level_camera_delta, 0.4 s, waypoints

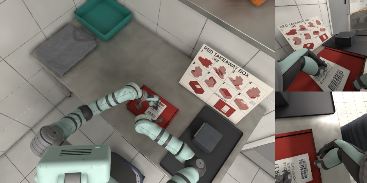R 73 1099 287, 15 69 71, -1 72 -70, 15, tips 13 26 104, 18 53 105, 3 53 105. L 117 1085 367, 27 86 -42, -91 9 -41, 0, tips 11 -34 103, 19 -40 105, 3 -42 104. Base. Camera 1185, 1 92 40, 100 -1 0

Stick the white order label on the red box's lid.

R501500501500501500501t500501500i500499500m500501500 L474505466500501501500t500497499i499498500m500500501 B500500500
